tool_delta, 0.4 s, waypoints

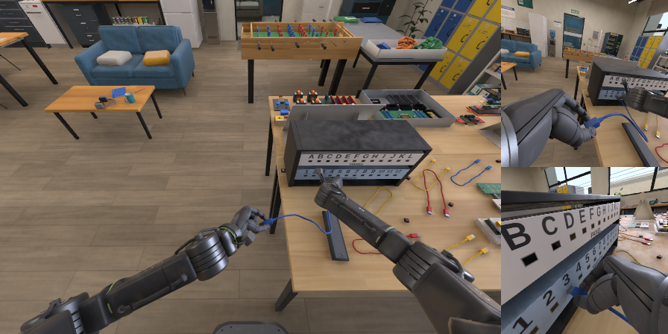R 309 648 511, -18 68 71, 97 0 24, 4, tips 13 28 104, 13 50 105, 6 38 52, -9 35 47, -18 35 43. L 38 510 251, 76 64 13, 17 0 -98, 4, tips 15 -27 104, 15 -49 105, 5 -38 53, -9 -36 47, -18 -35 43. Base. Head 0 48. Camera 742, 0 74 67, 100 0 0

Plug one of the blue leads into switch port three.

R503499505500500500496t503520492i504480491m500500500r500500500l500500500 L500500500500500500496t502485495i501515494m500500500r500500500l500500500 B500500500
